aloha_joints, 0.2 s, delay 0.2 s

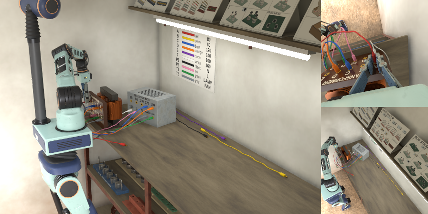R joints -81 63 -32 52 26 70 56, 304 612 130, 7 -1 -100, 0 100 -1, 12. Torso joints 423. Base. Camera -510 -1988 966, 43 84 -31, 89 -46 -1
[-1.409, 1.093, -0.562, 0.905, 0.457, 1.228, 0.977, 0.09, 0.423, 0.000, 0.000, 0.000]

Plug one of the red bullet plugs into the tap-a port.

[-1.389, 1.108, -0.562, 0.875, 0.451, 1.234, 0.973, 0.00, 0.423, 0.000, 0.000, 0.000]
